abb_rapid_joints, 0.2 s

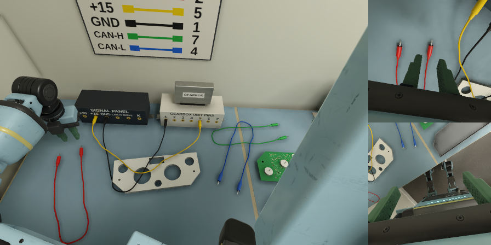R joints 165 2 -76 71 -50 115 -97, 364 28 438, 0 0 -100, 0 -100 0, 110. L joints 105 102 -71 87 93 -93 21, 330 686 94, 1 -1 -100, 58 -82 1, 28. Torso joints 351. Base. Camera 118 225 662, 58 18 -79, 36 -93 5
T_ROB_R: MoveAbsJ [164.7,2.4,-75.7,70.7,-50.0,115.1,-96.7], vmax, fine, tool0;
T_ROB_R: g_MoveTo 110.0;
T_ROB_L: MoveAbsJ [104.9,101.6,-71.0,86.9,93.5,-93.1,21.2], vmax, fine, tool0;
T_ROB_L: g_MoveTo 27.6;
Set_torso [351.5];
Set_base [0.0,0.0,0.0];

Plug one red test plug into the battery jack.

T_ROB_R: MoveAbsJ [164.6,2.4,-75.7,70.7,-50.0,115.0,-96.7], vmax, fine, tool0;
T_ROB_L: MoveAbsJ [105.9,101.9,-73.4,88.0,93.2,-91.6,22.1], vmax, fine, tool0;
Set_base [-0.2,-0.1,0.0];
